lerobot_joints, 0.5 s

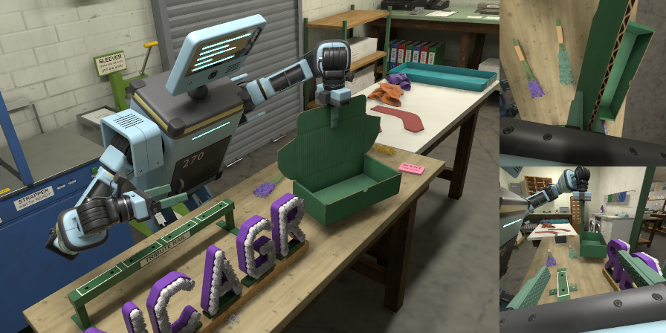R joints 19 49 38 125 -44 76 -61, 356 -310 259, 25 97 -7, 94 -23 24, 110. L joints 149 44 -95 95 -66 104 127, 493 240 297, 0 -1 -100, 96 -29 0, 3. Torso joints 380. Base. Camera 1174 -833 829, -62 62 -47, 73 68 -7
{"right_j1.pos": 19.3, "right_j2.pos": 49.3, "right_j3.pos": 38.4, "right_j4.pos": 124.8, "right_j5.pos": -43.7, "right_j6.pos": 75.8, "right_j7.pos": -61.2, "right_grip.pos": 100, "left_j1.pos": 149.0, "left_j2.pos": 44.0, "left_j3.pos": -94.6, "left_j4.pos": 95.3, "left_j5.pos": -66.3, "left_j6.pos": 103.8, "left_j7.pos": 126.6, "left_grip.pos": 2, "t1.pos": 380.2, "forward.pos": 0.0, "left.pos": 0.0, "turn_left.pos": 0.0}

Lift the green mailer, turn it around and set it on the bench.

{"right_j1.pos": 19.3, "right_j2.pos": 49.4, "right_j3.pos": 38.4, "right_j4.pos": 124.8, "right_j5.pos": -43.6, "right_j6.pos": 75.8, "right_j7.pos": -61.2, "right_grip.pos": 100, "left_j1.pos": 147.1, "left_j2.pos": 46.2, "left_j3.pos": -93.0, "left_j4.pos": 91.3, "left_j5.pos": -69.3, "left_j6.pos": 106.5, "left_j7.pos": 99.6, "left_grip.pos": 0, "t1.pos": 380.1, "forward.pos": -0.1, "left.pos": 0.0, "turn_left.pos": 0.0}
